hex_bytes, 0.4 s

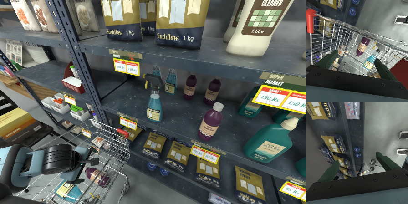R 358 722 35, -11 85 52, -24 48 -84, 110. L -300 562 228, -2 95 30, -23 29 -93, 110. Base. Head 10 39. Camera 1371, 0 63 78, 100 0 0

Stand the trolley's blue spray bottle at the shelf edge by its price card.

8008008008008008000004F9AD1A2368E6C0955002800800800800800
